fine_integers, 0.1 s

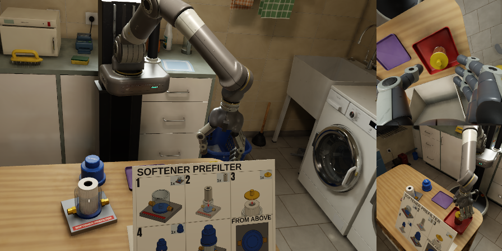R 679 144 168, -1 -2 -100, 58 81 -2, 77, tips 0 -51 176, 30 49 178, 0 50 178, -30 49 178. Camera 1481 -435 814, -76 42 -49, 42 90 13
67885,14430,16803,-9639,-29841,320,7746,0,-5112,17563,3034,4926,17810,0,4964,17790,-3034,4927,17781

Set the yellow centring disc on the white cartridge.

67875,14304,16138,-9628,-29848,288,6729,0,-4312,17562,3034,4126,17810,0,4164,17790,-3034,4127,17781
